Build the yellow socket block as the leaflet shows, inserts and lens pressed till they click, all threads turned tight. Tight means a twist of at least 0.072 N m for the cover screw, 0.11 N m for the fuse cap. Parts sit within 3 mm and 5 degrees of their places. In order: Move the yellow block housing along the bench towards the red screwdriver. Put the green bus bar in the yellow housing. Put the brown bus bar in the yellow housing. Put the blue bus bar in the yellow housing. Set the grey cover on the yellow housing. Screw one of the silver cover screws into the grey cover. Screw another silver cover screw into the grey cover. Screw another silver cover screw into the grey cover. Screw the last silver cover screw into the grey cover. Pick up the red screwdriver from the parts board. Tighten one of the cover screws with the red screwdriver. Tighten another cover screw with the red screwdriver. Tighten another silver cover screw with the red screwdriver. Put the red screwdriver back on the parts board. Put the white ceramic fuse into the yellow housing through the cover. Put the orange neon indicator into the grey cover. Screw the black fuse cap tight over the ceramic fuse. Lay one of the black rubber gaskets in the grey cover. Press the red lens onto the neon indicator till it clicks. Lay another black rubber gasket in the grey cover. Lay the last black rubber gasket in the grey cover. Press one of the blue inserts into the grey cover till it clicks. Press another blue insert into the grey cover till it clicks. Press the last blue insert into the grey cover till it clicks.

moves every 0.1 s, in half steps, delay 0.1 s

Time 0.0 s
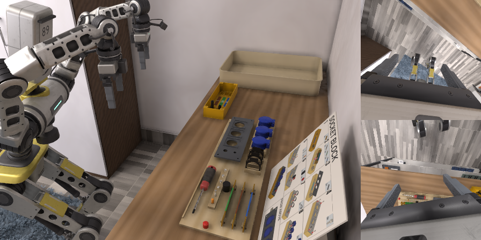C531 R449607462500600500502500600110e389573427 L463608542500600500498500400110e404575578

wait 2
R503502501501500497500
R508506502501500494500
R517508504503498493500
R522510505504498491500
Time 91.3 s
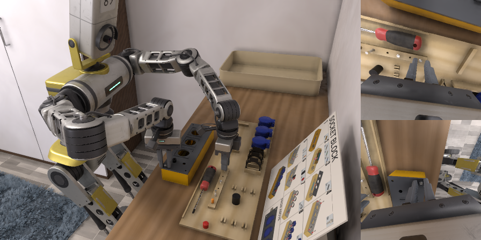C531 R484665448500600500400500508016e447594388 L534670451500600500537500593019e508599517

L500500500
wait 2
L500510500
L502518499
L502520499
L500516500
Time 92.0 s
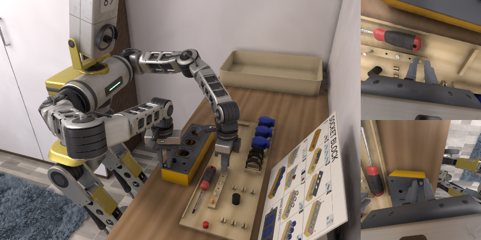C531 R484665448500600500400500508016e447594388 L534672451500600500537500593019e508600516

hold
hold
L500500500
L500500500500500500481
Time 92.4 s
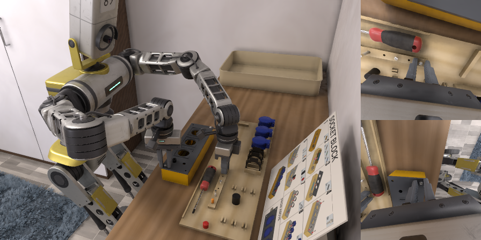C531 R484665448500600500400500508016e447594388 L534674451500600500537500593019e508602516

hold
hold
hold
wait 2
L500486500
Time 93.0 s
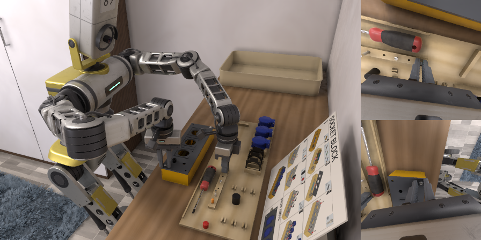C531 R484665448500600500400500508016e447594388 L534674451500600500537500593008e508602516

L500468500
L497442507500498500500
L492428521500494500500
L480438552500486500500
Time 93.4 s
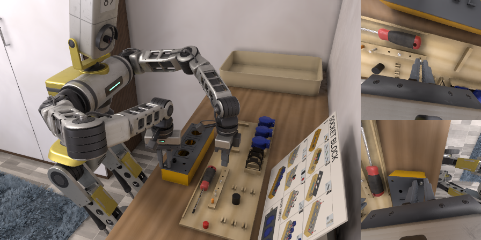C531 R484665448500600500400500508016e447594388 L534665452500600500536500593008e508597518

R500498500 L465462580501480502500
R500484500 L459482598501478502500e512442600
R504468500500496500503 L458494603501476502500e505450600
R526468493500478500500 L456500604501474502500e498458600
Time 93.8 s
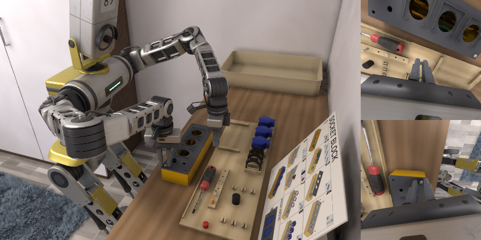C531 R484662448500600500400500508017e447593388 L527657470501600500522500598008e511584535

R554476488500458500500 L455502605501474502500e492464597
R577490481500438500500 L456502604501476502500
R594500477499424498500 L456502604501476502500
R600504476499420498500 L456502604501474502500
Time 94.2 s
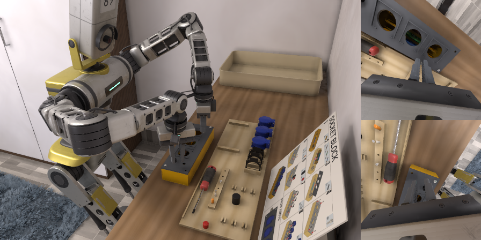C531 R497658445500600500404500472019e449593390 L517657493500600500503500600008e510576557

R600504476500418500500e544514534 L458504599501476502500e475500597
R600508476500418500500e545514538 L469510575501482502500e487520578
R596514476499420498500 L483516548500488500500e496530551
R579528480499436498500 L492512521e500520523
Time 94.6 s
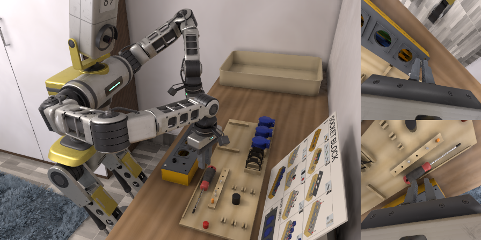C531 R519659440499600500438500422019e459597397 L509659511500600499487501599008e505576577

R554542485499456498500 L497504507e501508506
R530548491499476498500 L500500500503500501500e502502499
R512544497499490498500 Le502502496
R504526500 L500500500500500500500
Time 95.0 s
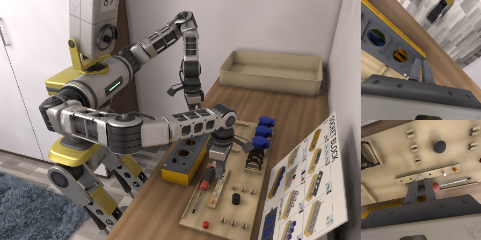C531 R529668437499600500463500407019e466603404 L509660513500600500486500599008e505579580

hold
hold
hold
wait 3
R500514500 L503512501
